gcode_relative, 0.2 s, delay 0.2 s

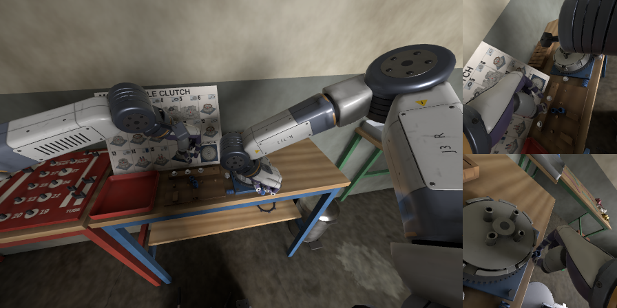R 439 -178 864, 1 -1 -100, -1 -100 1, 4, tips 15 34 124, 16 61 125, 7 45 63, -10 41 57, -22 41 51. L 516 38 978, 0 0 -100, -74 67 0, 3, tips 15 -33 125, 16 -60 125, 7 -44 74, -10 -40 66, -22 -39 60. Base. Camera 133 -15 1306, 75 -13 -65, -18 -98 0

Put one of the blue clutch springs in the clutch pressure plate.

T1 G91 G1 X1.0 Y-0.2 Z11.5 A0.0 B0.0 C0.0 S0.0
T2 G91 G1 X0.0 Y0.0 Z0.0 A0.0 B0.0 C0.0 S3.6
